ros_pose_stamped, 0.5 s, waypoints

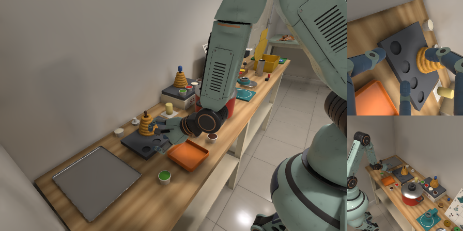R 486 149 113, 78 11 -61, 42 -82 38, 64, tips 0 -40 147, 34 20 147, -34 20 146. Base. Camera 114 500 545, 53 -64 -55, -79 -61 -5
pose: {position: {x: 0.4862, y: 0.1494, z: 0.1125}, orientation: {x: 0.851, y: 0.286, z: 0.432, w: 0.080}}
gripper: {position: 0.0636}
thumb: {thumb_x: 0.0000, thumb_y: -0.0398, thumb_z: 0.1468}
index: {index_x: 0.0343, index_y: 0.0205, index_z: 0.1466}
middle: {middle_x: -0.0343, middle_y: 0.0199, middle_z: 0.1464}
base: {forward: 0.0000, left: 0.0000, turn_left: 0.000}

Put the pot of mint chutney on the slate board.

pose: {position: {x: 0.3805, y: 0.2153, z: 0.0655}, orientation: {x: 0.853, y: 0.277, z: 0.432, w: 0.094}}
gripper: {position: 0.0634}
thumb: {thumb_x: 0.0000, thumb_y: -0.0397, thumb_z: 0.1468}
index: {index_x: 0.0346, index_y: 0.0199, index_z: 0.1474}
middle: {middle_x: -0.0349, middle_y: 0.0205, middle_z: 0.1464}
base: {forward: -0.0002, left: 0.0000, turn_left: 0.000}
